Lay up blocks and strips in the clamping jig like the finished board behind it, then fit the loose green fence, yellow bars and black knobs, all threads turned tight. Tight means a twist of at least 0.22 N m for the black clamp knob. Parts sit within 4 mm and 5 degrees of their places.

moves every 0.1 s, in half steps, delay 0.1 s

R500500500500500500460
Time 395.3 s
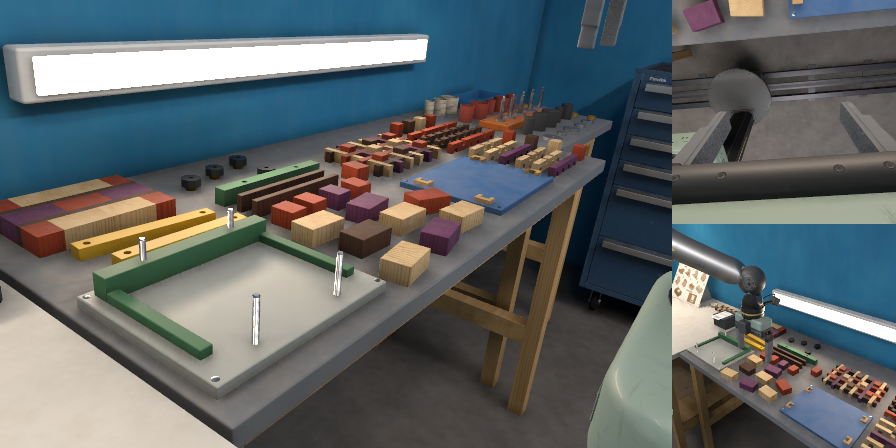C522 R594510464500600500560500580110e594425377

R494504504500496500460
R483510507500492500460
R461524516500484500483
R436538526500472500500
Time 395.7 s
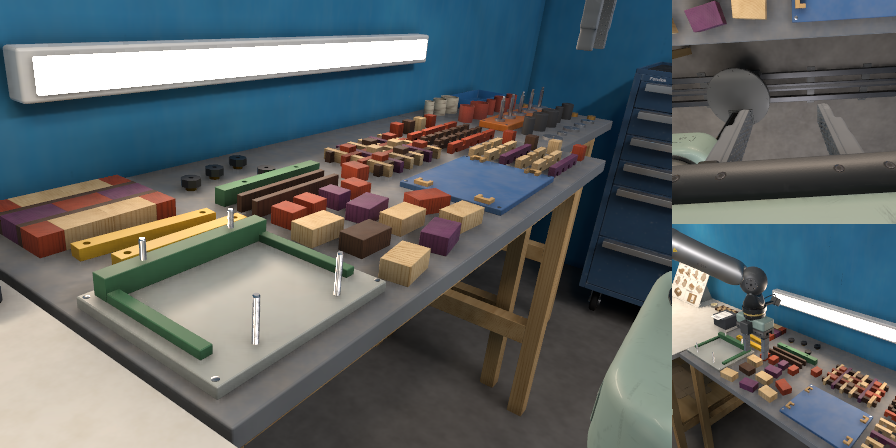C522 R592512465500600500557500582057e593425378

R419546533500466500500
R413548537500462500500
R413550537500462500500
R413550537502462501500
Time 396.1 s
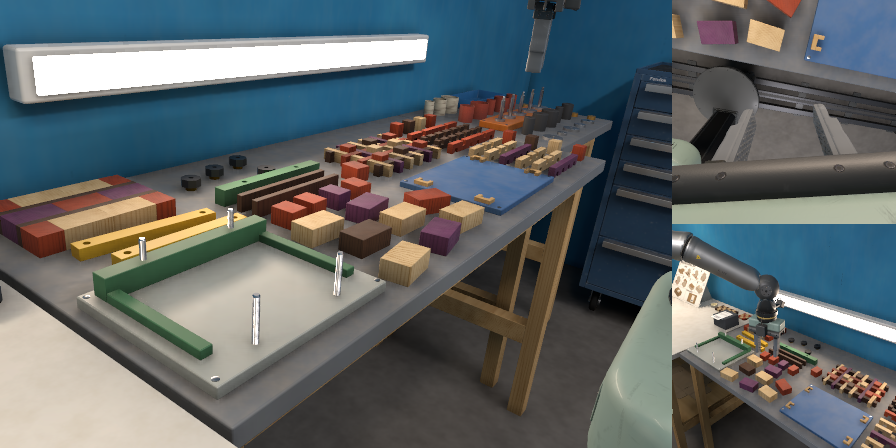C522 R574522473500600500532500595057e585429388

R413550535502462501500
R415550536500462500500
R413550535500462500500
R413550535502462501500
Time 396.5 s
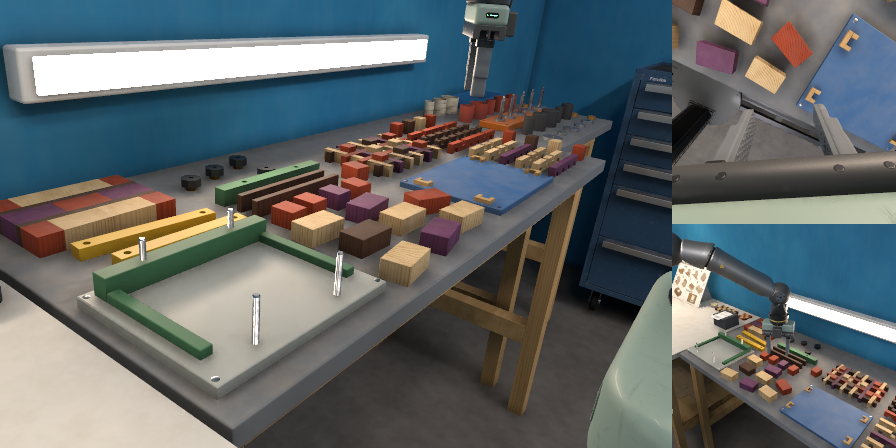C522 R554533481501600499504501600057e575436399

R413550537502462501500
R414550538500462500500
R415550536499462502500
R413550535501462503500
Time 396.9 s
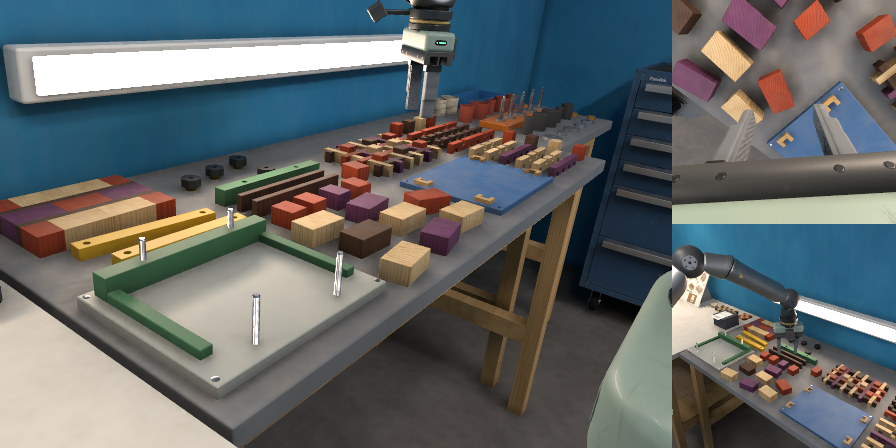C522 R535544489501600499474501597057e565447411

R413550537502462501500
R413550537502462501500e453576541
R415552536502462501500
R415552536500464500500
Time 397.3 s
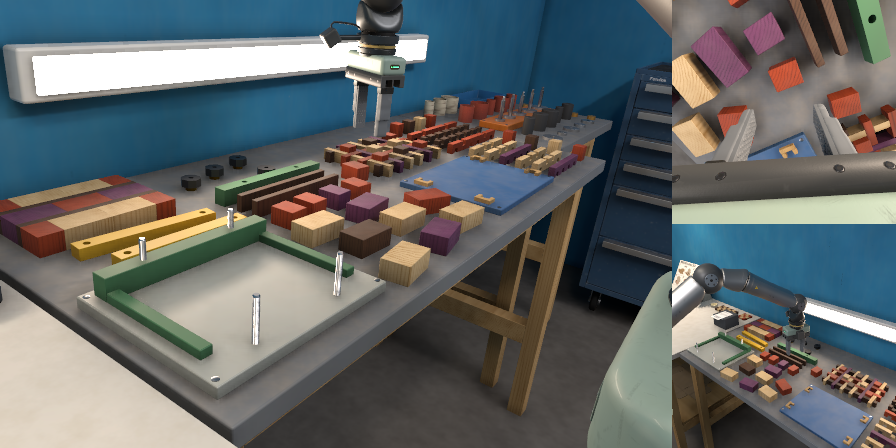C522 R516556497500600500447500585057e556463421

R429554532500470500500
R446562523502476501500
R469554514501486503500
R488536505
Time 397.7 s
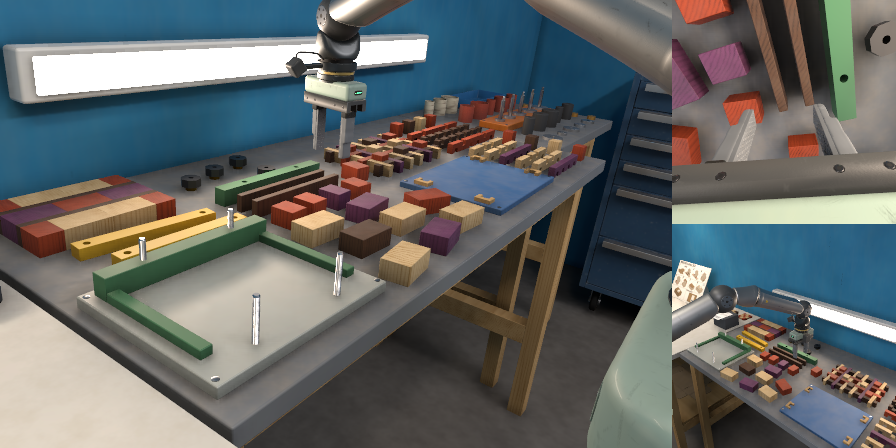C522 R501569503500600500430500571057e548483429

R499516502
R500504500
hold
R500500500
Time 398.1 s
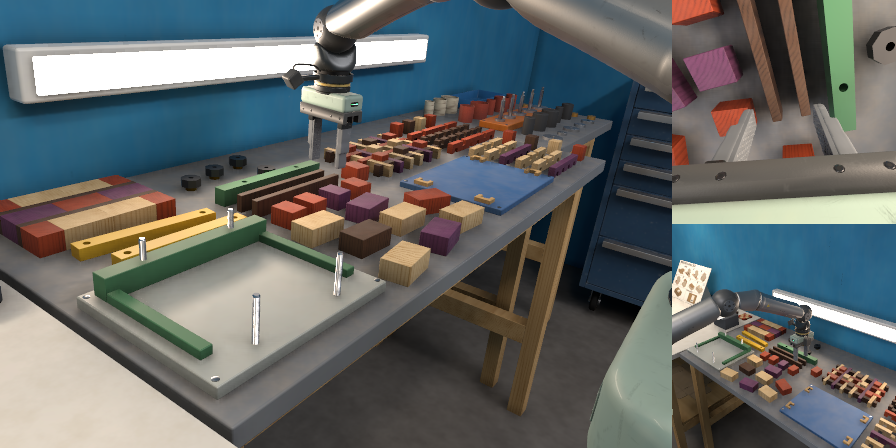C522 R501572503500600500429500571057e547487431

hold
B500495500
B500482500
B500466500
B500456499
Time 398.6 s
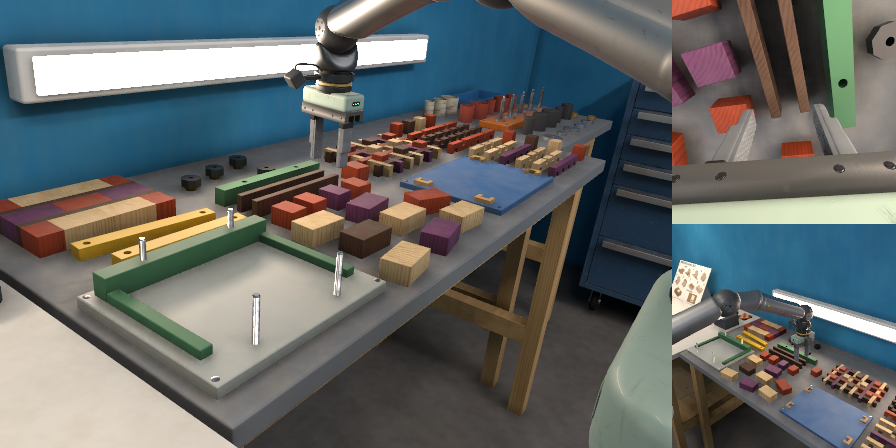C522 R502572506500600500429500571057e549487433

B500455499
B500463500
B500478500
hold
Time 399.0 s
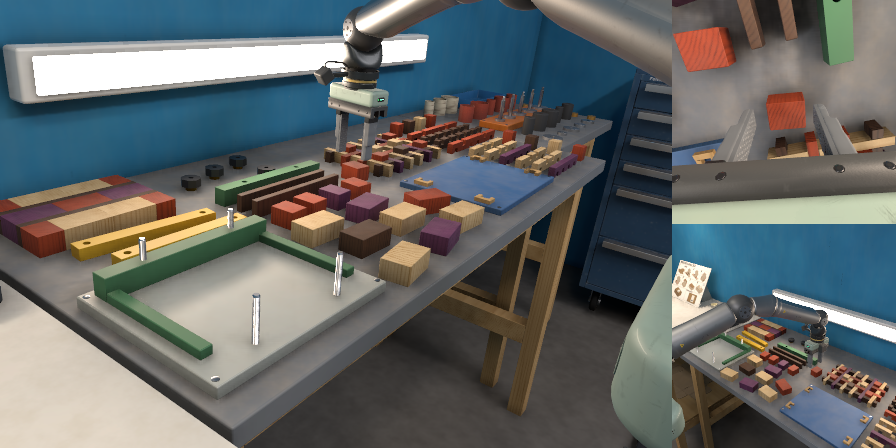C522 R513572520500600500430500571057e561487448

hold
hold
hold
hold
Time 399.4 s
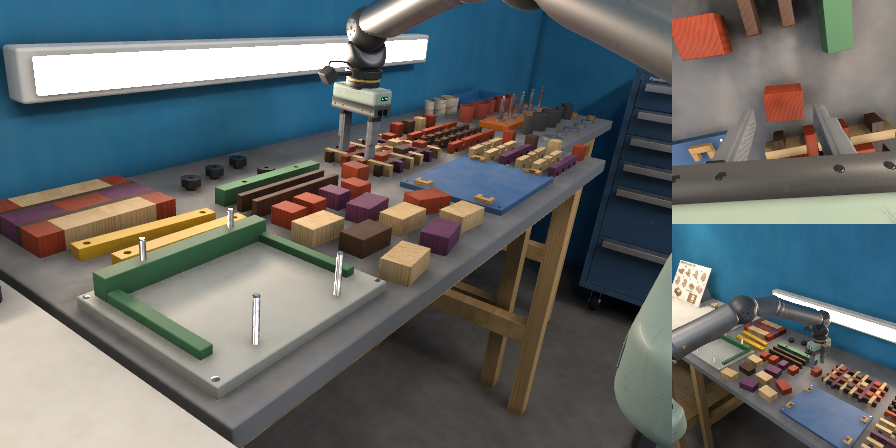C522 R515572522500600500430500571057e562487449

hold
R500510500
R500522500
R500534500500498500500
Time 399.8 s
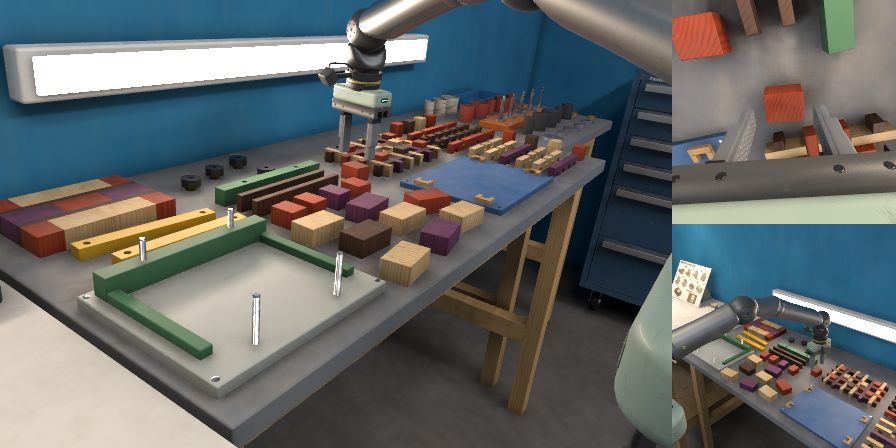C522 R515573522500600500430500571057e561487449

R502538501
R502530501
R500516500
R500508500
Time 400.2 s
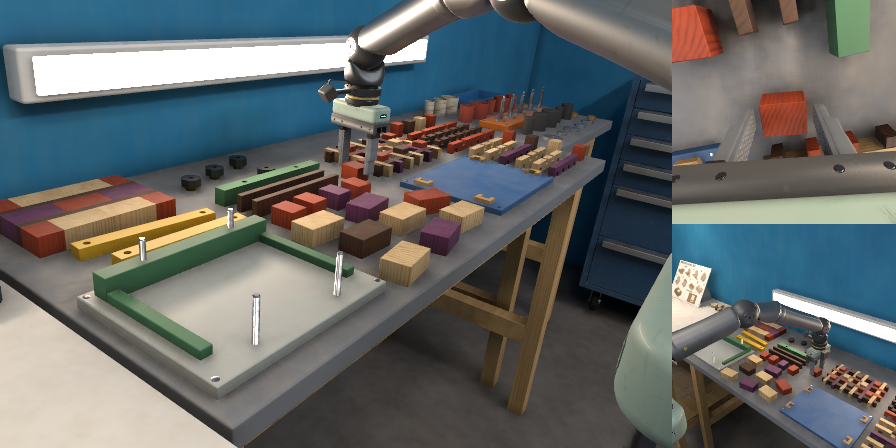C522 R515580522500600500429500570057e561491450

hold
hold
hold
R500498500500498500460
R500500500500498500460
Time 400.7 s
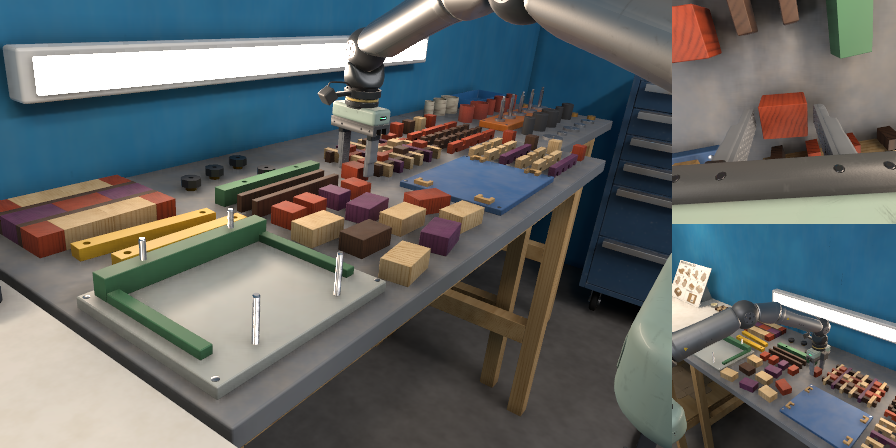C522 R515581522500600500429500570057e561492451

R500500500500500500460
R500500500500500500490
R498494499500500500490
R499484497500500500490
R495464488
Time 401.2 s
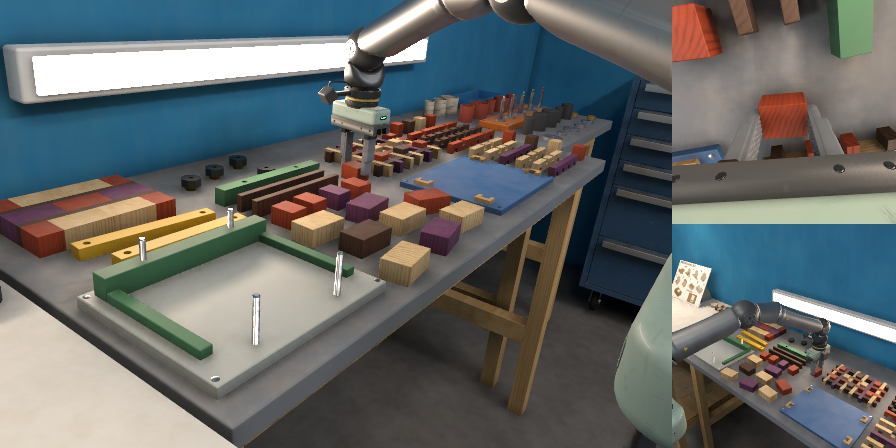C522 R515580522500600500429500570042e561491451

R489438472
R479424452
R472428435500498500500
R465446422
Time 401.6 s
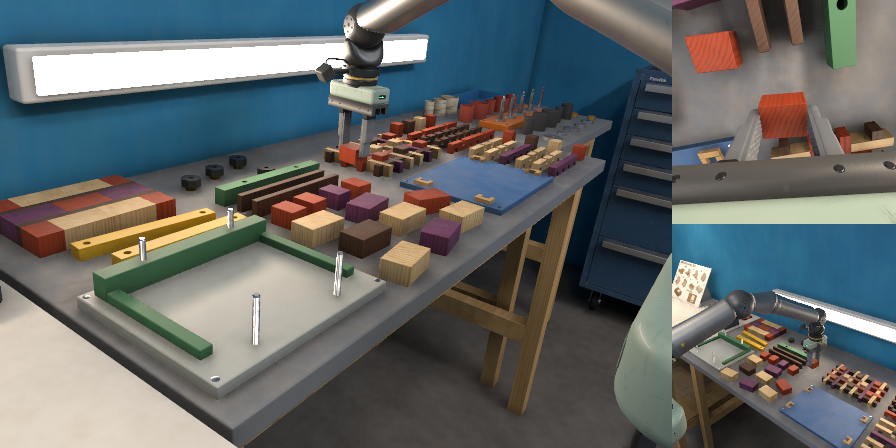C522 R512568516499600500429499570042e561480445

R463466417498498499500
R465484418
R465496418500498500500
R463500417500496500500
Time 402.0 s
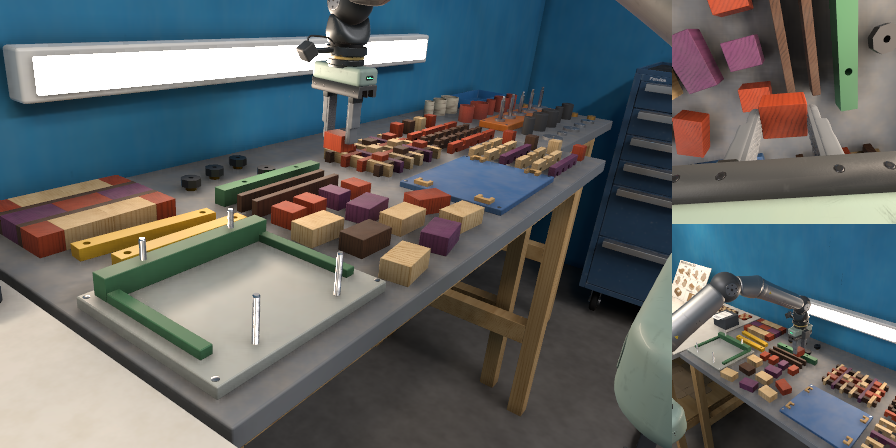C522 R505560499500600500427500569042e559467434

R464500415e480474450
R465500418
R463498417500498500500
R465500418
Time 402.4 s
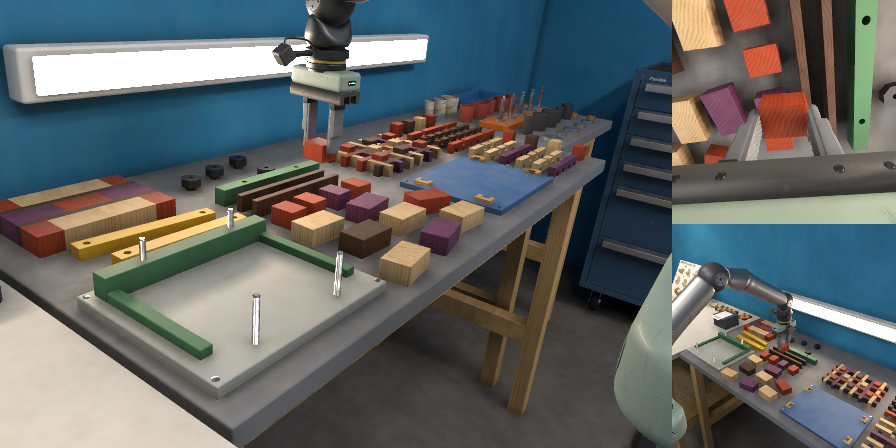C522 R496560480500600500426500567042e555461424

R465500418500498500500
R465500418
R463500417498496499500
R462500419
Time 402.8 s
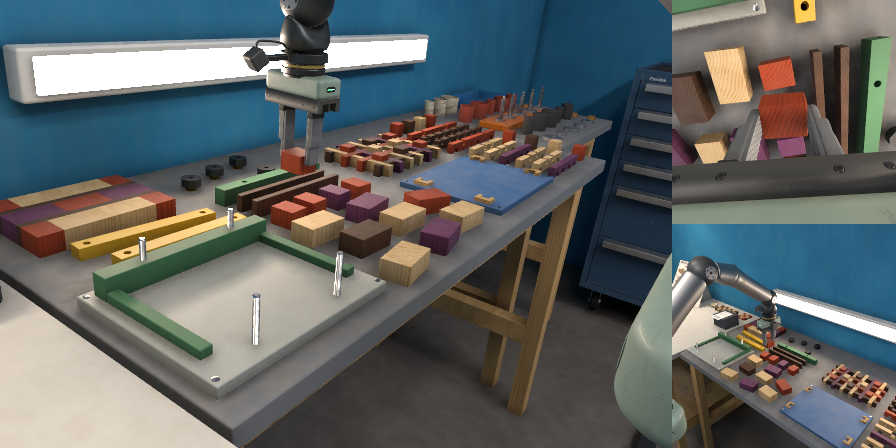C522 R488560462500600500425500566042e552457414

R464500420500498500500
R465500418500498500500
R464500415500498500500
R463500417500498500500
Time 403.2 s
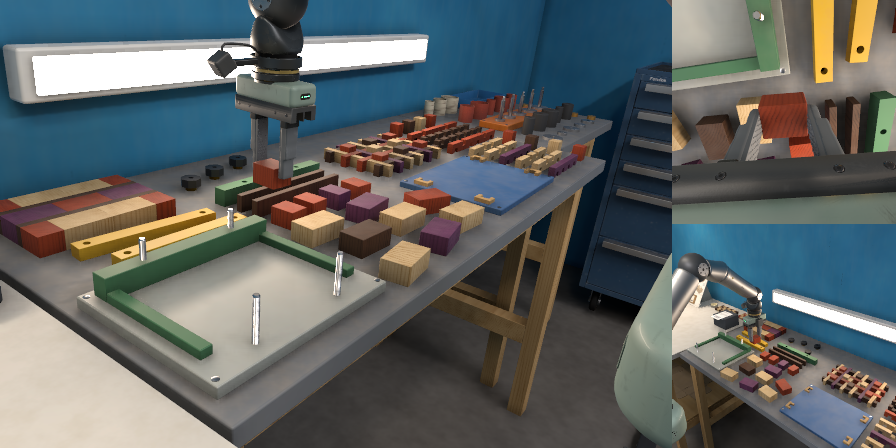C522 R480560443500600500424500565042e549456406

R465498418500498500500
R465500418500498500500e482502455
R465500418500496500500
R465500418
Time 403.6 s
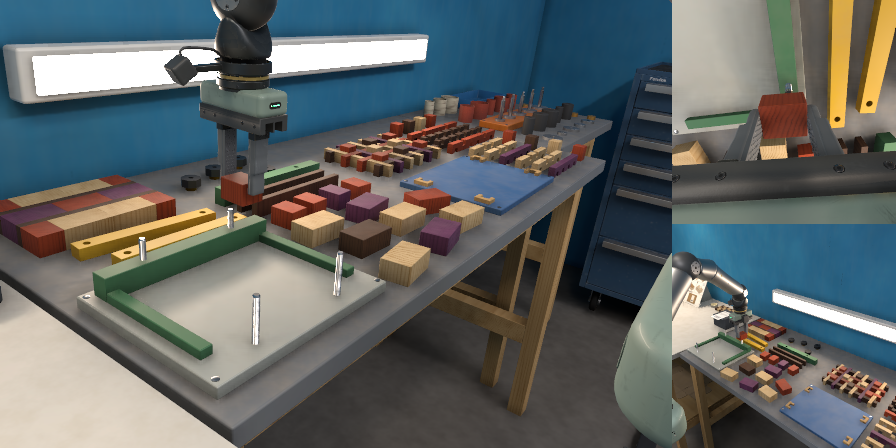C522 R472560425500600500423500563042e545456397

R463500417
R463500417500498500500
R465500418
R465502421500498500500
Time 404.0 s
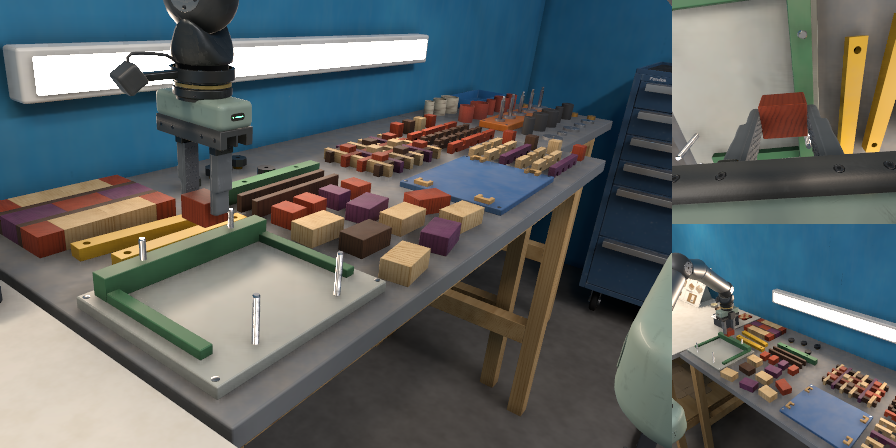C522 R464560406500600500421500562042e542458388

R466508425
R472518439499498502500
R484532461
R491532478
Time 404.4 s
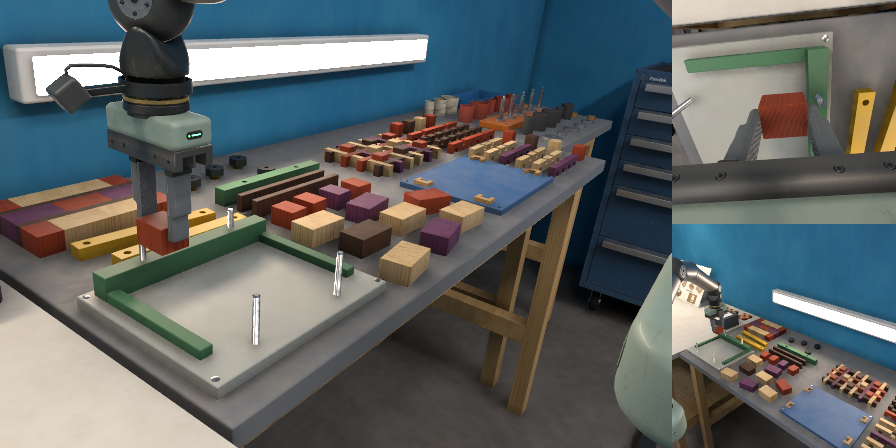C522 R457561391500600500421500561042e537463381

R495524491
R500512500
hold
hold
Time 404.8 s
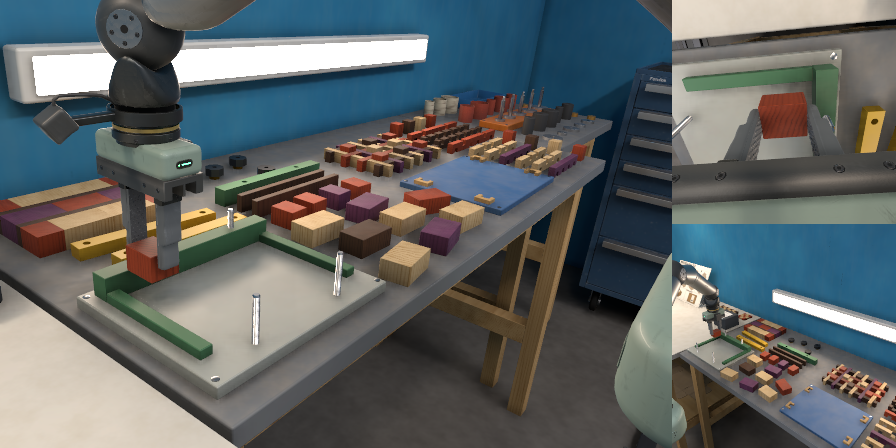C522 R456567387499600500421500561042e535466380

hold
R499508502501500498500
R497518501
R497530501
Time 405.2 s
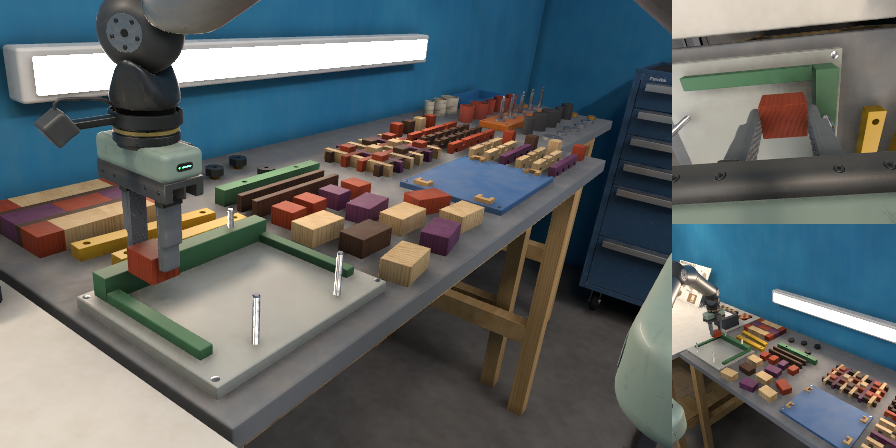C522 R456569388500600500421500561042e535466380

R500534500
R498530499
R498522499
R498514499
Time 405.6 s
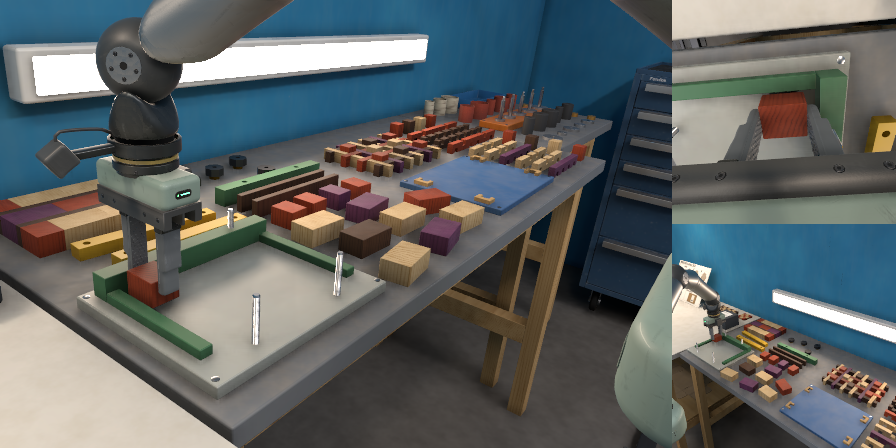C522 R455576387500600500421500561042e533470380

R498508499
hold
hold
hold
R500502500500498500510
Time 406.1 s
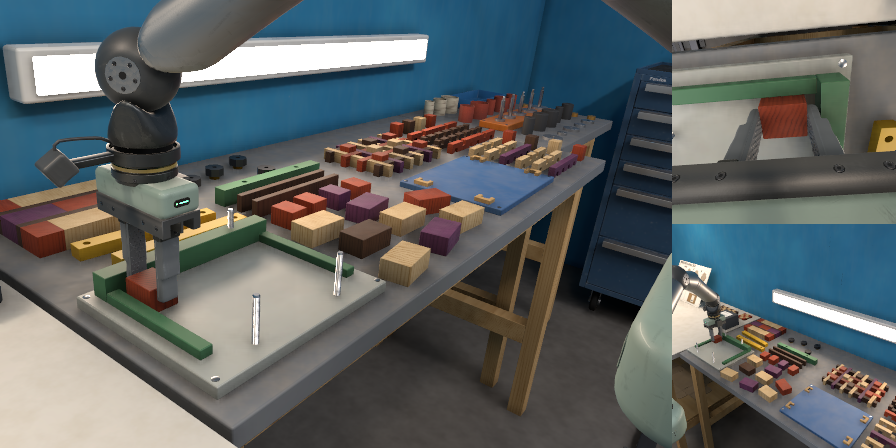C522 R455577387500600500421500561042e532471380

R500502500500498500504
R499502502500500500500
hold
R500490500e504496493
